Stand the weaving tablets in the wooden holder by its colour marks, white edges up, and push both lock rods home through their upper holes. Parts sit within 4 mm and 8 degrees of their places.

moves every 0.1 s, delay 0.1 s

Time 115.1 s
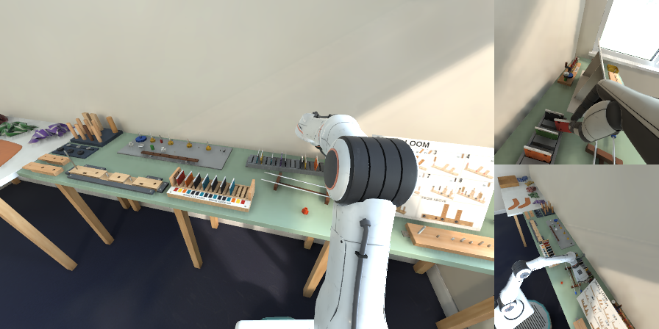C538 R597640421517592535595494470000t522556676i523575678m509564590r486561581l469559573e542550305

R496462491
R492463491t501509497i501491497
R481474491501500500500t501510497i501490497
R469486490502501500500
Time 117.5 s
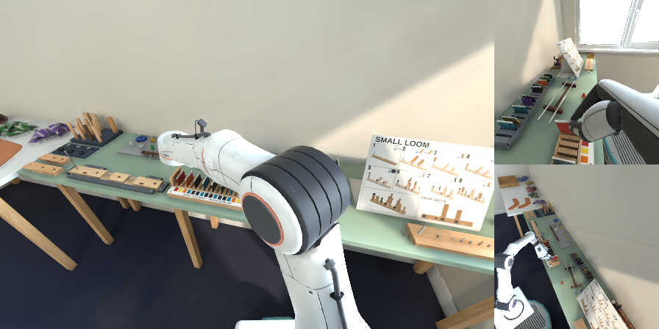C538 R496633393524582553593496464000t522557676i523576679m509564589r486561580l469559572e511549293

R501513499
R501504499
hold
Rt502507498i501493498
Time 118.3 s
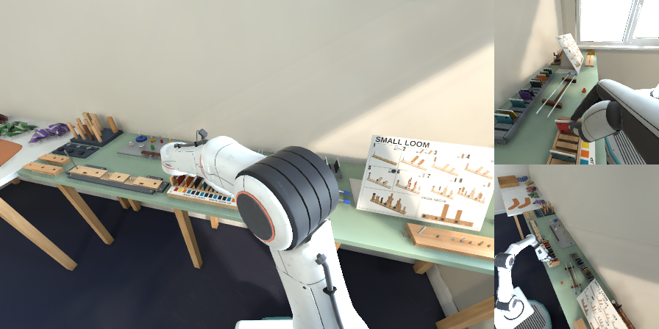C538 R496638393523582553593497464000t522556676i524576679m509563592r486560582l469558574e510549294

R502509501498501500500
R502509501
R501507501m500500501
R501506503
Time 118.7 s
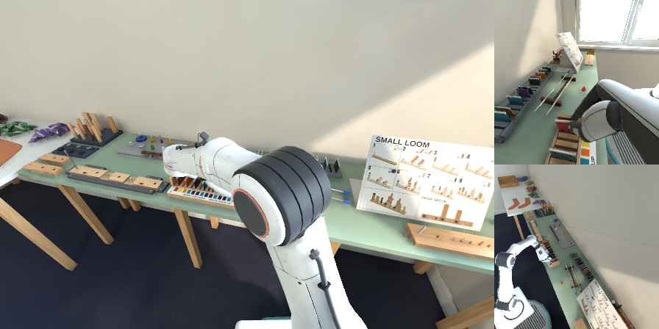C538 R497643394524583551593496463000t522556676i523576678m509563594r486560584l469558576e509551296

R500506502
R499508498
R498507495
R499504497
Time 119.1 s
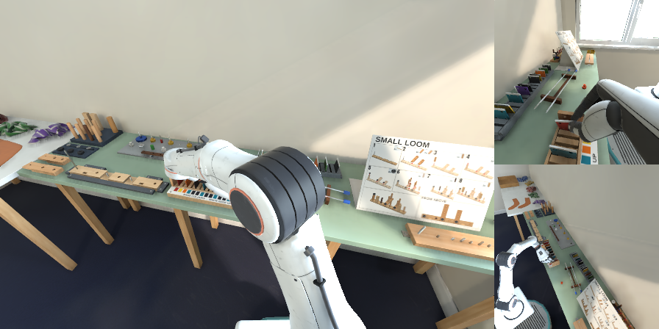C538 R496646394524583551593496463000t522556676i523576678m509563594r486560584l469558576e508551297

R500502499t501506499i500494499
Ri501493498m500500499r500500499l501500499
Rt501507498m500500498r500501498
Ri501492497m500500497l500501498
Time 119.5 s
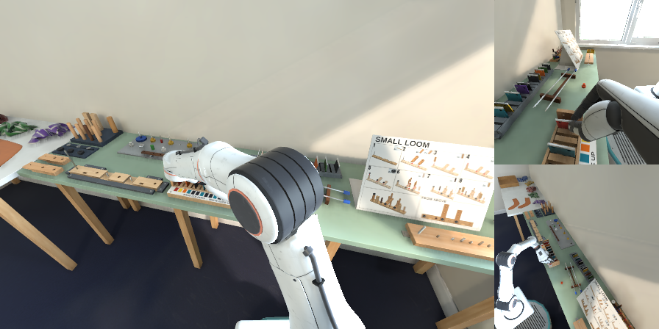C538 R496646393524583551593496464000t522556677i523576679m509563593r486560583l470558575e508552297

Rt501508497r500501497
Rm500501497l500501498
hold
R502499499t501507498
hold
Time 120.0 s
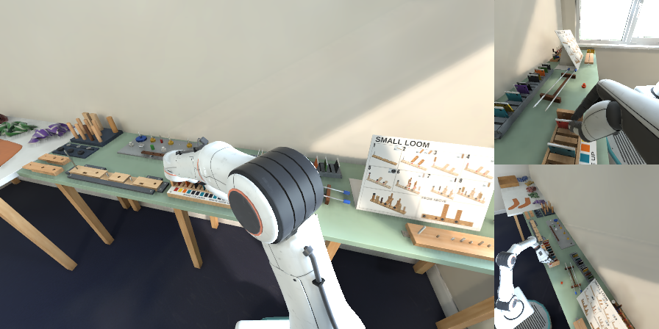C538 R496646393524583551593496464000t522557676i523576679m509564590r486561580l469559573e508552297

hold
Rt501504499i501495499m500500501
Rm500499503r499500502l501500502
Rt501503499i501496499m500499502r500499502
Rt500501499i500498499m500500499r500499500l500500501
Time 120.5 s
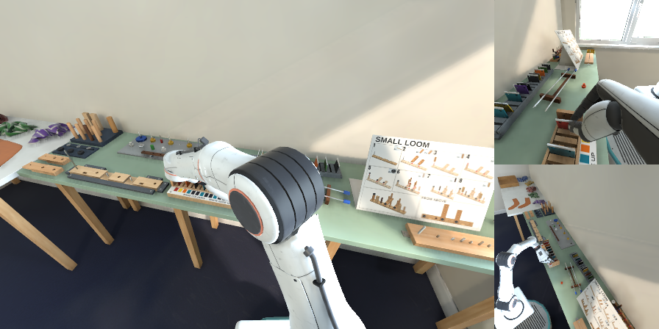C538 R496646393524583551593496464000t522556676i523576679m509563591r486560581l469559574e508551297

Rt500500499i500500499r500500498l500500499
Rt500499500i500501500
Rt500499500i500502500r500501499l500500499
Rt500498500i499503500
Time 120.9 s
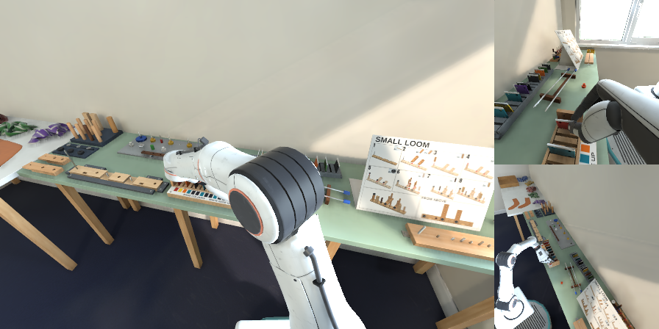C538 R496646393524583551593496464000t522554676i523577679m509564590r486560580l469559573e508552297

Rt500497500i499505500
Rt500497500
Rt500499500i499506500
Rt500501500i499507501
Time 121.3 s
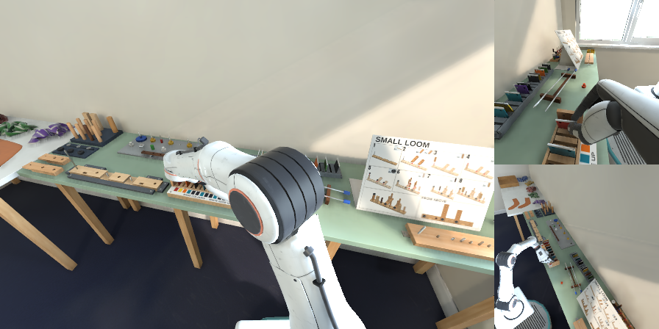C538 R496646394524583551593496464000t522551676i523578678m509564590r486560580l468559573e508552297

hold
Ri498508502
hold
Ri498508502
R502498499i498509502
R502489499i498509503
R502480498i498509503
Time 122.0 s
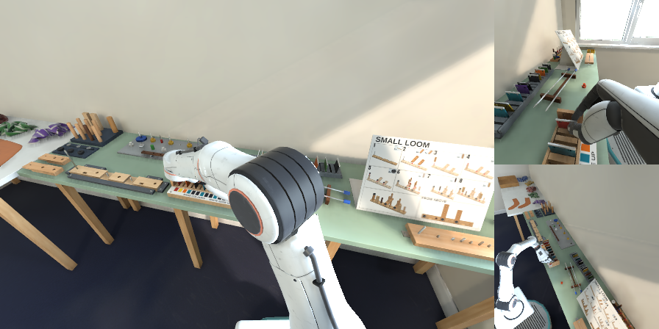C538 R496646394524583551593496464000t522553676i523580678m509564590r486560580l468559573e508551297

R502476498
R501479499i500500499m500500503r500499502l501499502
R501487500t500499500i501496498l500500504
R501495500i501495498m500498510r500497509l501498507
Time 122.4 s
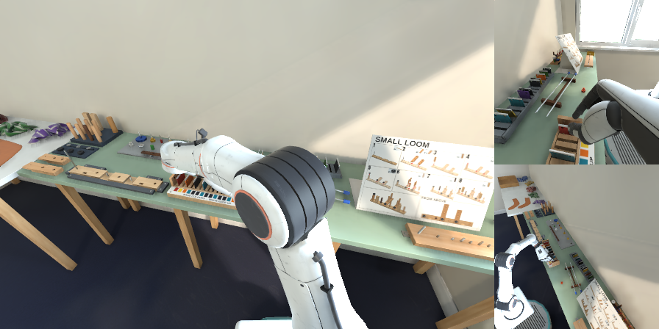C538 R496636393523583551593496464001t522553676i522586679m509564592r486560582l469558575e510549294

Rt499499500m499500507r500499506l501499504
Rm499502506r500499504l501499503
Ri500499500m500500503r500500503l500500502
Rm500500503
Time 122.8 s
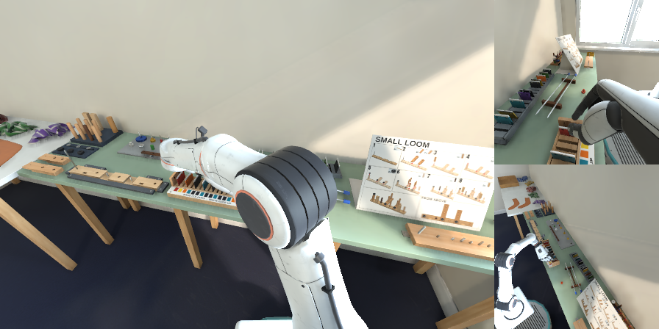C538 R496636394524583551593496464000t521552676i523583678m509564600r486558588l469557580e510549294

Rt500496500i499503500r500500503l500500502
R503499504499497499500t500491501i499508500m500500503r500500503l501500502
R505499509497493498500t500486500i499514500l501500502
R508498515496488497500t500483500i499517500m500499502r500499502
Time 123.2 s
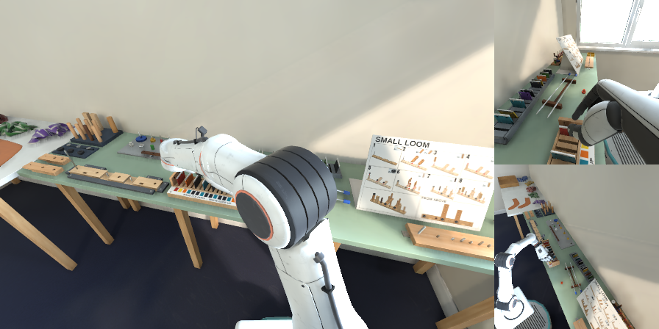C538 R496636395523583551594494467008t521546677i522587678m509563604r486558592l469557582e510549295

R510498519495485497500t500482500i499518500m500499501l500499501
R511498521495483497500t500482500i499518500l500499501
R510498521495483496500t500484500i500515500
R510497522495483496500t500490500
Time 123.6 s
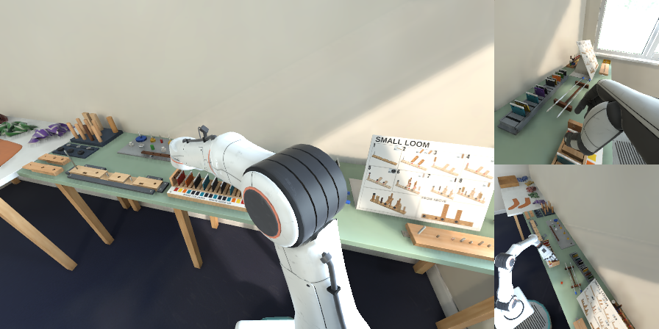C538 R500636405515587548599487493044t521522677i521612678m509562605r486557593l469556584e514548294

R510497522495483496500l501500501
R511497522495483496500
R510497522495482496500
R510497522496482496500
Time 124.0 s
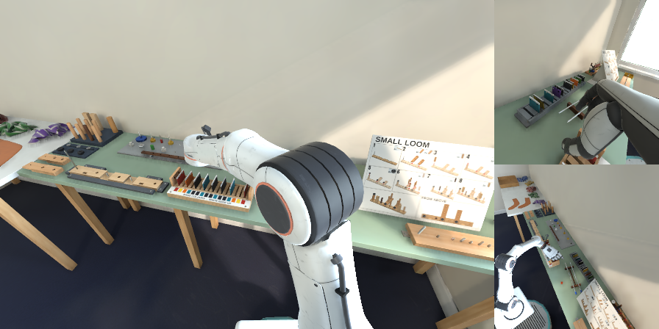C538 R503636413509590543597482517051t521517677i521616678m509562605r486557594l470556585e518547294

R511497522496483496500
R511498522495483496500
R510497522495483497500
R510497522496483497500
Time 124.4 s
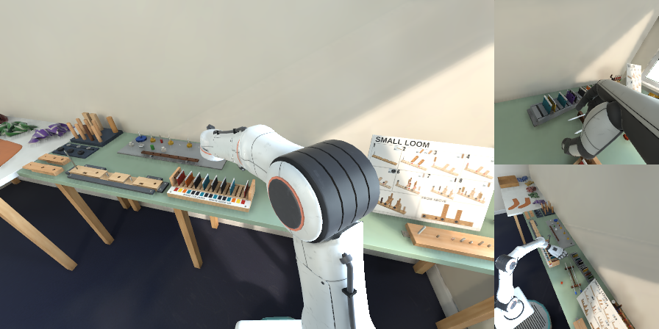C538 R507636423504593537588479543051t521517677i521616678m509562605r486557594l470556585e521546294

R510497522496483496500
R510497523495483496500
R509497523495483497500
R509497522496483497500
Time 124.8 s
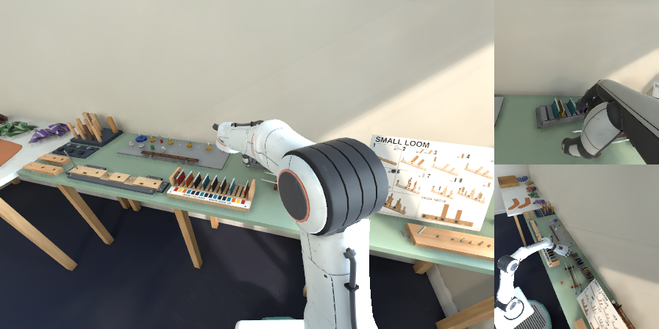C538 R511636433501596529572479566051t521517677i521616678m509562605r486557594l470556585e524547297

R510497522496483496500
R510497523496482496500
R509498523495482497500
R509497523495483497500
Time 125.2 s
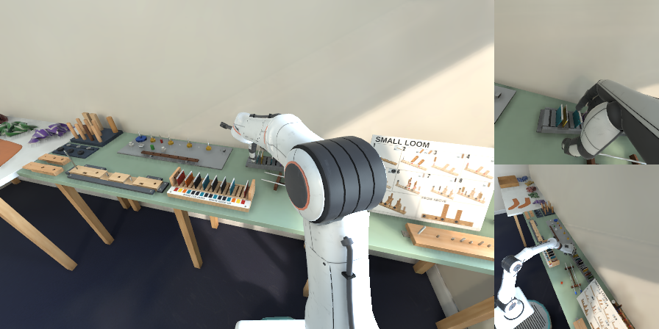C538 R514636443500598522551481584051t521517677i521616678m509562605r486557594l470556585e527549303

R509498523496484497500
R508502522496484497500
R508508519496485497500
R506514513498490499500
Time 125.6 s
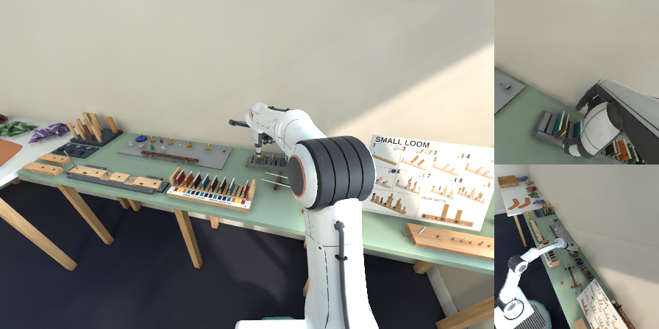C538 R518637452502599513528487595051t521517677i521616678m509562605r486557594l470556585e529554311

R503517507500495500500
R502512502500498500500
hold
hold
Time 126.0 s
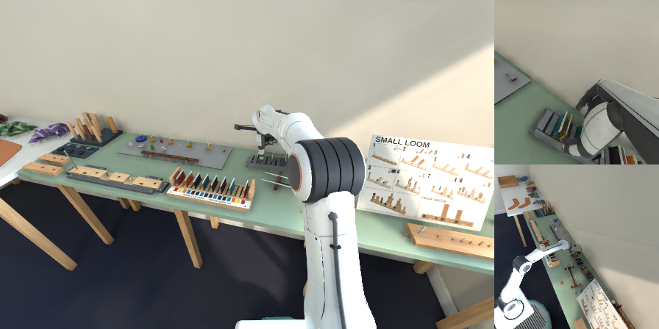C538 R519643455502599511520489597051t521517677i521616678m509562605r486557594l470556585e530556314

hold
hold
R500499500
hold
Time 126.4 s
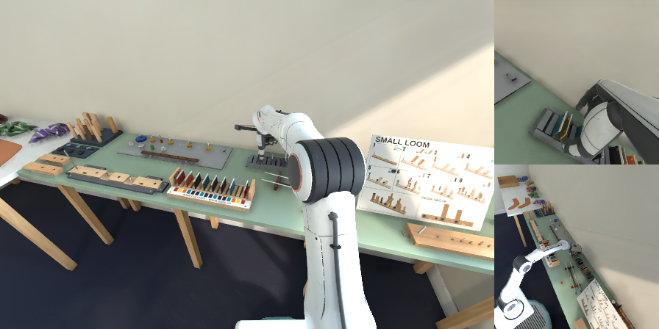C538 R519643455502599512520488597051t521517677i521616678m509562605r486557594l470556585e530556314

R500499499
Rt500503500i500499500
R500501499t500507500i500495500
R498505499
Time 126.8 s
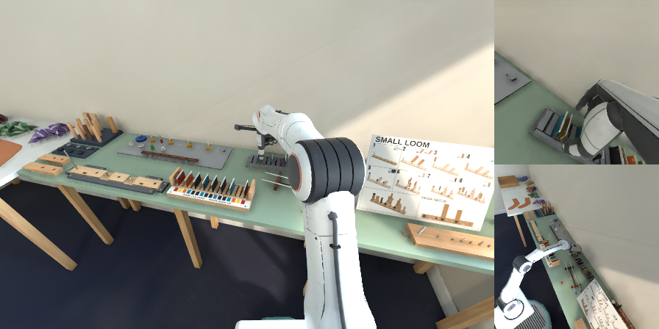C538 R519643455502599512520488597049t521518677i521615678m509562605r486557594l470556585e530556314

R498508499t500505500i500495500
R499509499t500504500i500495500
R501509499i500495500
R501509499t500504500i500495500
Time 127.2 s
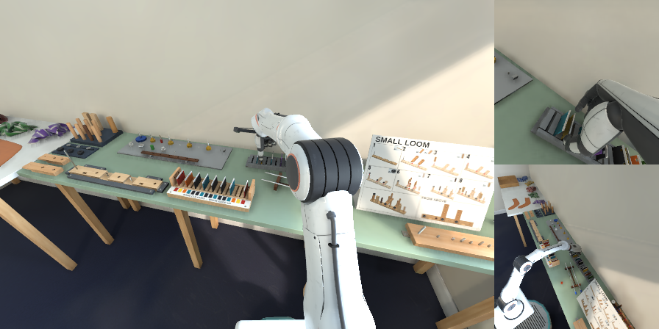C538 R518646455502599512520488597039t521525677i521608678m509562605r486557594l470556585e530557315

R501505499t500504500i500495500
Rt500505500i500499500
R501490500t500503499i500497499l500500499
R501479500t501504499i501495499m500500496r500501496l500500496
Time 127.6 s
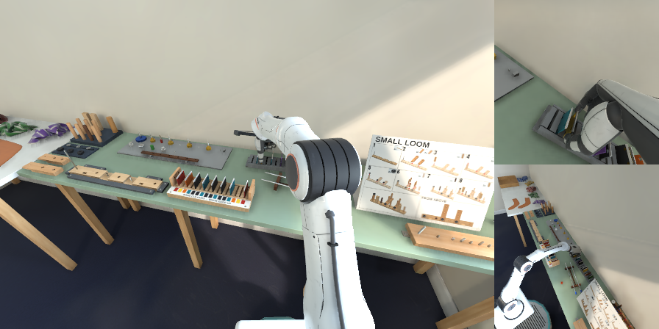C538 R518648455502599511520489597036t521527677i521606678m509562605r486557594l470556585e530557315

R500466499r500500496
R500459498t500506500i500494500m500500495r500500496l501501496
R494463496m500500495r499500496l501501496
R485472492r499500496
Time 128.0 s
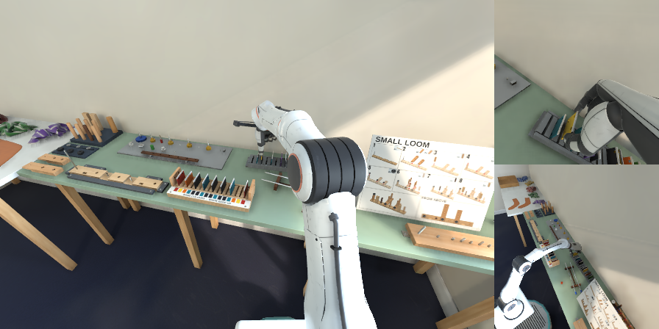C538 R518634455502599512521488597035t521527677i521605678m509562600r486557589l470556580e530555312

R472485486500500501500m500500496r500501497l500501497
R461492481
R454498477500501501500t501505499m500500497r500502498
R452499477
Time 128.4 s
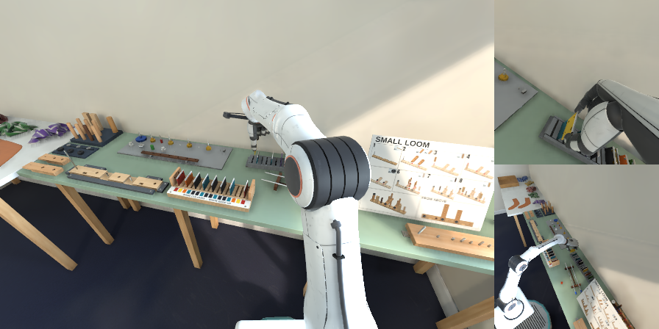C538 R504628449501599512521488597035t521527677i521605678m509562595r486558585l470558577e525552307

R451499477500501501500
R452499477
R452499476500500501500
R452499476500500502500
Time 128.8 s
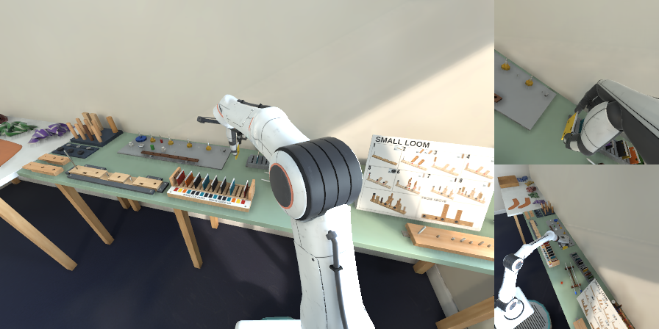C538 R482628439500599513523487597035t521527677i521605678m509562594r486559584l470558576e519550302

R452498477
R453498477499501501500
R453499477499501501500
R452499476500500502500
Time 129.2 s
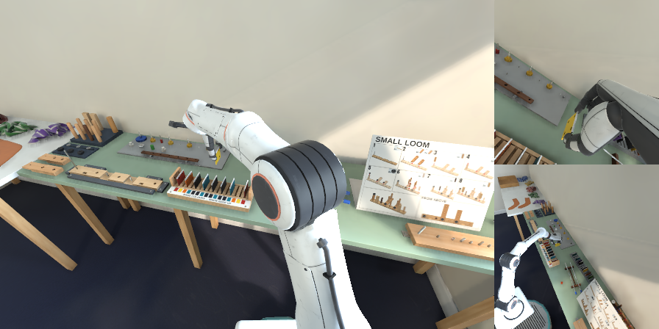C538 R461628429498599513524488596035t521527677i521605678m509562594r486559584l470558576e512551300

R453498477500500502500
R452498477
R457501479500501501500
R465506483
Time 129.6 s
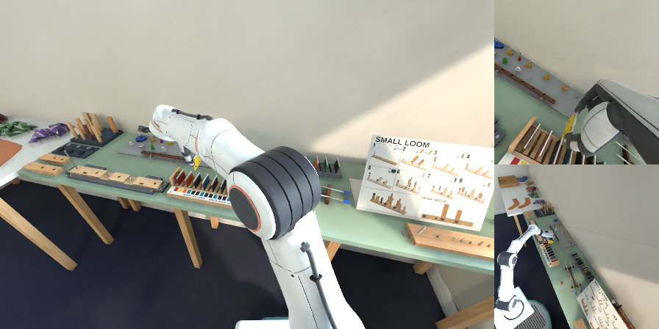C538 R439628419497599514525487596035t521527677i521605678m509562594r486559584l470558576e504554299

R478515488
R489525494
R497529497t499506499i501495499l500500499
R500526499
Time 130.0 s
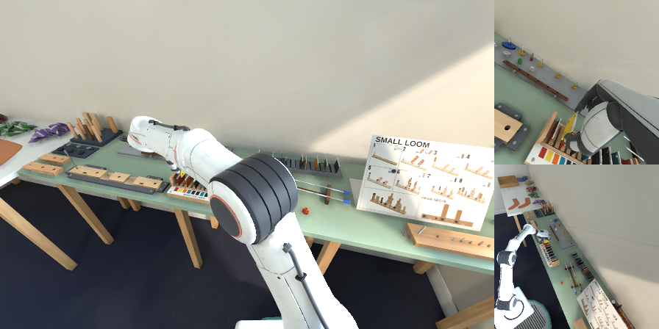C538 R431636415497599514526488596035t521527677i521605678m509562594r486559584l470558576e500557300

R501515499500500502500
R501505499
R502499499
hold
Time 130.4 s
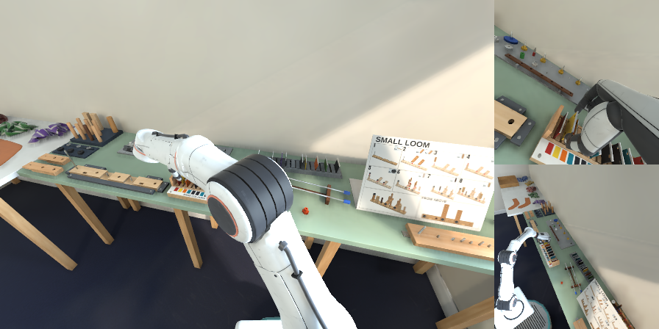C538 R430642415495599514526488596035t520527677i521605678m509562594r486559584l469558576e500557300

hold
R500501500499500499500
R500504500498501499500
R500508500
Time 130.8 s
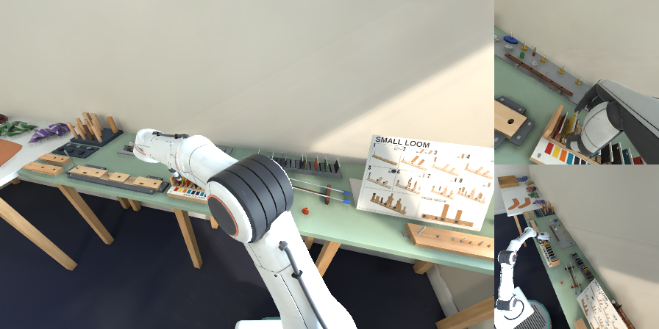C538 R430643415496599512526489596035t520527677i521605678m509562594r486559584l469558576e499558302

R501509499
R501510499
R501510499
R501507499
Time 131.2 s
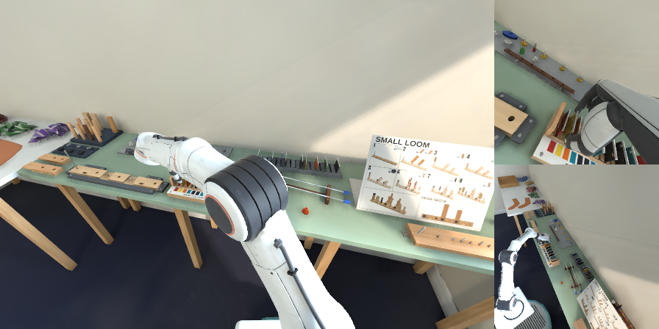C538 R430648415496599512527490596035t520527677i521605678m509562594r486559584l469558576e498559302

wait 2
Rt501503500i500497500
Rt500501500i500499500
Rt500499500i500501500
Rt500499500i500501500
Rt500498500i500502500
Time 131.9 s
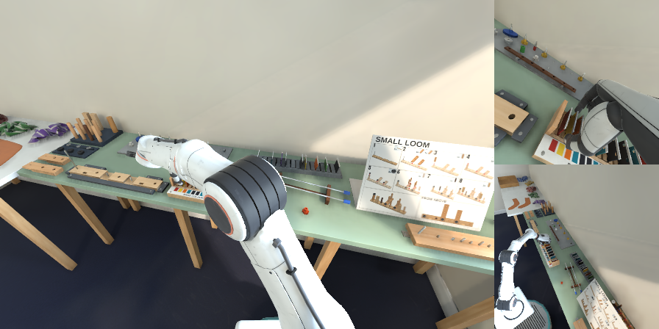C538 R430649415496599512527490596037t520526677i521606678m509562594r486559584l469558576e498559302

Rt500497500i500503500
Rt500493500i500507500m500500503r500499502l500499502
Rt501492500i500508500m500499507r500499506
Rm500500508r500499506l500499502
Ri500503500m500500507r500499506l501500502
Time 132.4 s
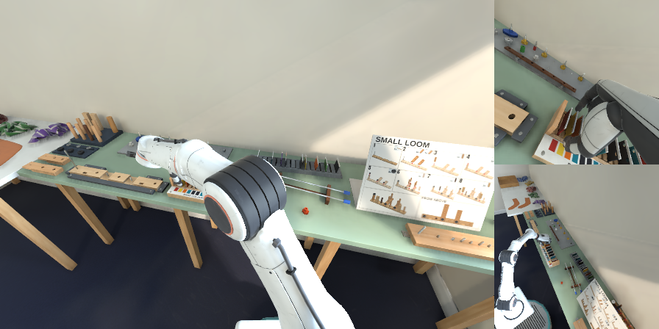C538 R430649415496599512527490596048t521519677i521614678m509562599r486558588l469557578e498559302

Rm500500505r500500503l501500502
Ri500501500r500500503l501500502
R501498499l500500502
Rl500500502
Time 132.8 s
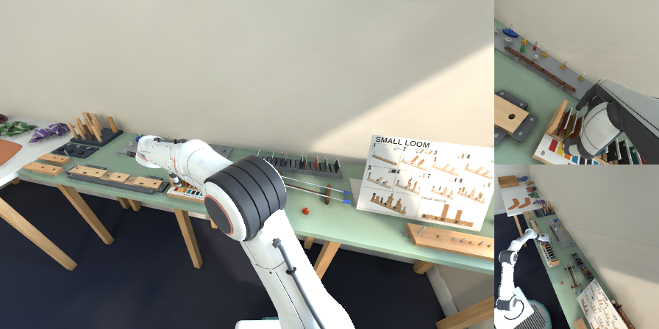C538 R430649415496599512527490596051t521517677i521616678m509562605r486557593l470556580e498559302

R501497499l500500502
Rl500500502
R501494499l500500502
R501485499
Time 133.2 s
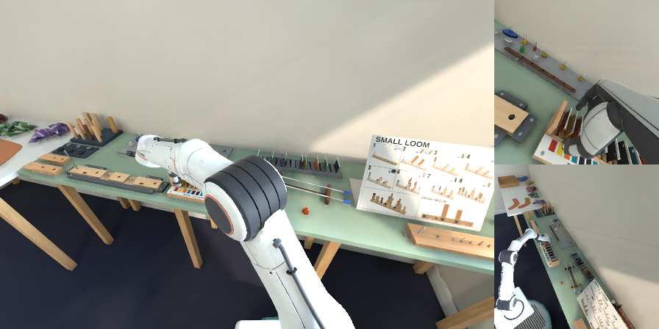C538 R430648415496599512527490596051t521517677i521616678m509562605r486557593l469556583e498559302

R502475500l501499501
R504470501l501499501
R510473504l501499501
R523482510499500499500
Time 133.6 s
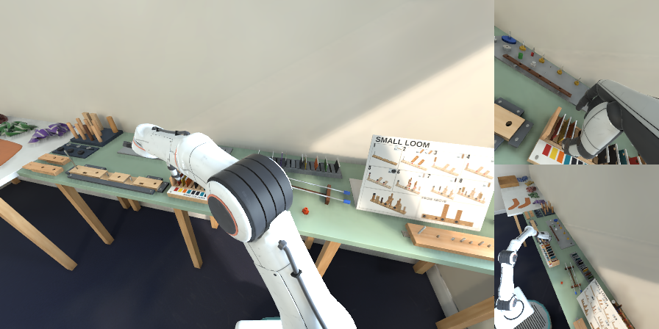C538 R432637416496599512527489596051t521517677i521616678m509562605r486557593l470555584e501557301

R535492516498499499500
R544497521
R548498523499499500500
R550499524498499500500
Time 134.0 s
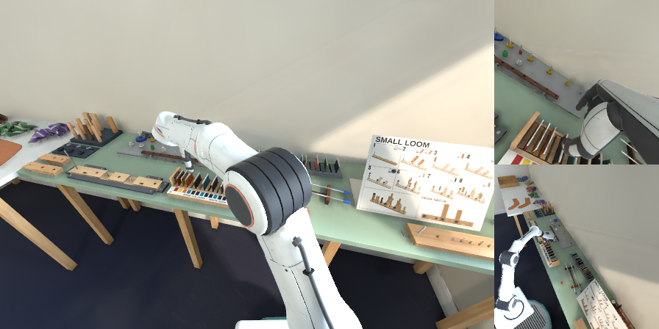C538 R450635425497600509525492596051t521517677i521616678m509562605r486557593l470555584e508554303

R550498524
R550499524499499499500
R550499523499499499500
R549499523499499499500
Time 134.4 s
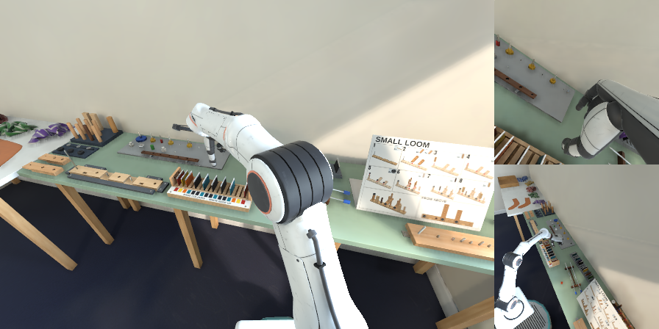C538 R471635436498600506523494597051t521517677i521616678m509562605r486557593l470555584e515554306

R549498524499499499500
R549498524499499499500
R549498524499500499500
R550499524499500499500
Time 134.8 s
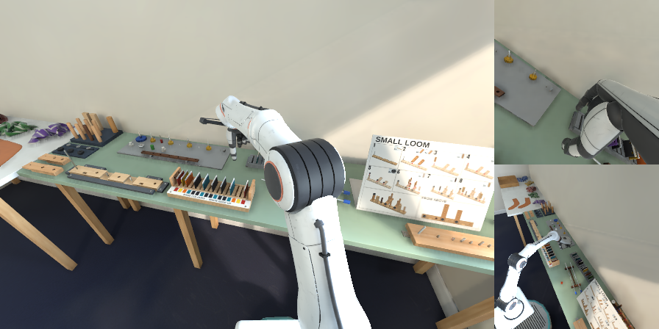C538 R493635446499600504522497598051t521517677i521616678m509562605r486557593l470555584e522556312

R548500522499499500500
R543503520500499500500
R534508516500499499500
R520515509500500499500
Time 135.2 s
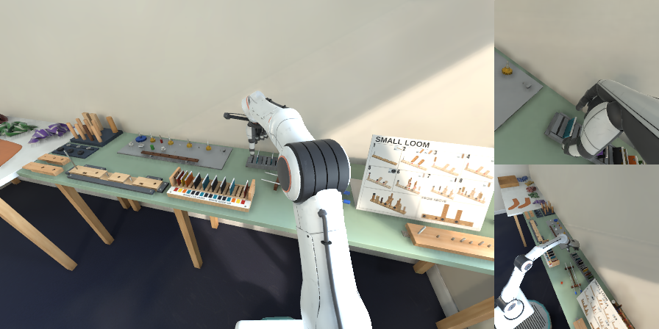C538 R512638456499600501520499598051t521517677i521616678m509562605r486557593l470555584e527560319

R509516503
R502510499
R500501499
hold
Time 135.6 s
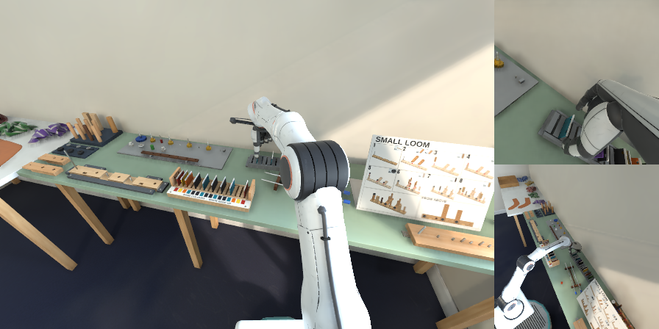C538 R513642456500600502520498598051t521517677i521616678m509562605r486557593l470555584e528561320

hold
R501503499t500504500i500496500
R502506500t500505500i500495500
R502509500t500505500i500495500
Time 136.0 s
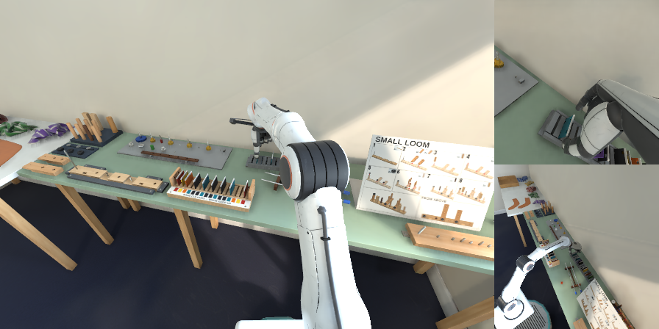C538 R513643456500600502520498598047t521519677i521613678m509562605r486557593l470555584e528562320

R502509499t500504500i500495500
R501509498t500504500i500495500
R501507499t500504500i500495500
Rt500504500i500495500
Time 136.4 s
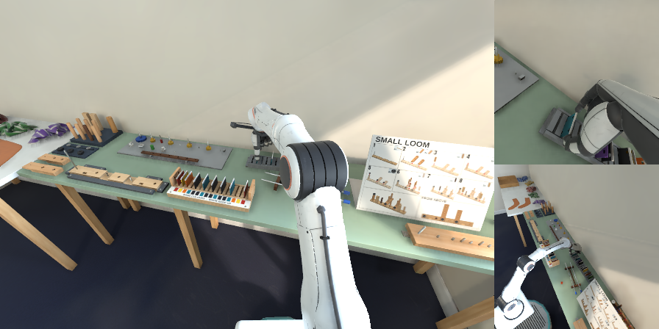C538 R514647456500600502520498598039t521524677i521607678m509562605r486557593l470555584e528562321

R501499499t500504500i500494500
R500487499t500505500i500494500
R500475499t500503500i500497500
R500462499t500505499i500495499m500500496r500500497l500501497
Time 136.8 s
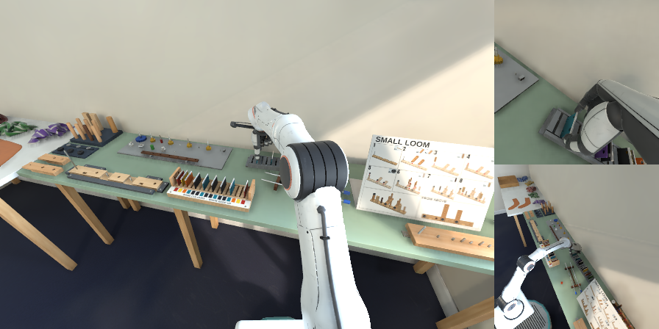C538 R514643456500600502520498598035t521526677i521604679m509562605r486557593l470555584e528561320

R499459498i501495499m500499495r500500496l501500496
R492465494t501507499i501493499r500500496l501501496
R482477488m500500495r500500496l501501496
R469488481499500499500m500500496r500500496
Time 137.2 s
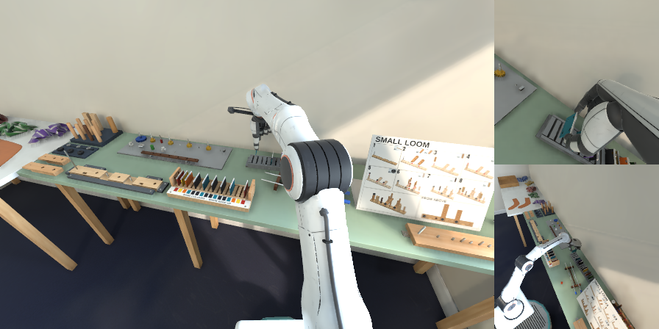C538 R510628454500600502520498598034t521526677i522604678m509561599r486557589l470556580e527559317

R460495475499501499500m500500496r499501496l500501497
R455498472500501499500m500501497
R454498471500501498500
R454498472r500502498l500500499
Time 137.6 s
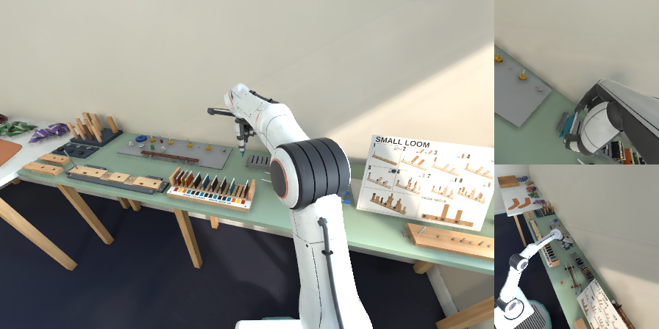C538 R491627443502600502522497598035t522526677i522604678m509562595r486558585l470557577e521555310

R454499472499501499500
R454498472
R453499471499500499500
R454499471499501499500
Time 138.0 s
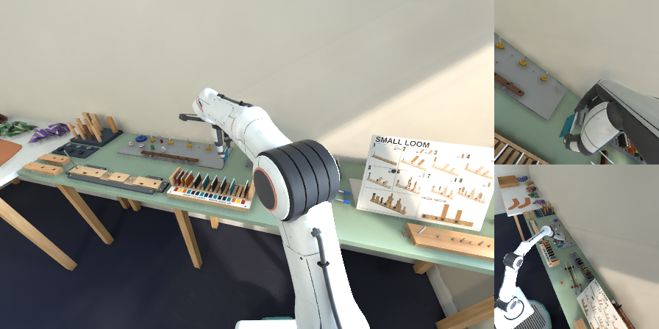C538 R470627431504600502523497597035t522526677i522604678m509562595r486559584l469557576e514553305

R454498471499501499500
R454498472
R456499473498500499500
R460503475
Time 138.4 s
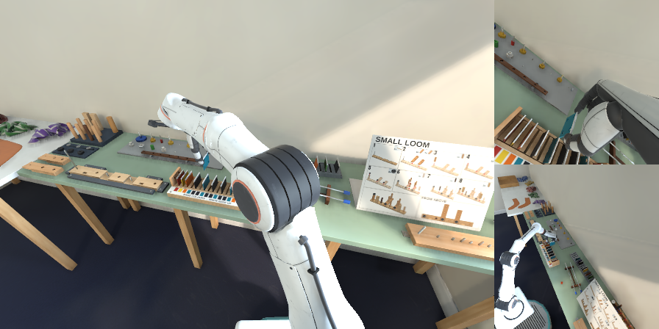C538 R450627419506600501524498597035t522526677i522604678m509562595r486560584l469557576e506555302

R469508481499501500500
R482519488
R492528494
R498529498
